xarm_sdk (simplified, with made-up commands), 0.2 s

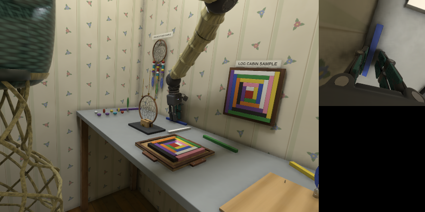R 840 -159 38, 22 -4 -97, -95 23 -23, 30. Camera -91 -620 289, 83 52 -18, 54 -84 8
arm.set_servo_cartesian([840.3, -158.7, 37.6, -166.8, 0.6, -103.3])
arm.set_gripper_position(225)

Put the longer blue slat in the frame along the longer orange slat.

arm.set_servo_cartesian([842.4, -159.7, 28.2, -166.8, 0.6, -103.3])
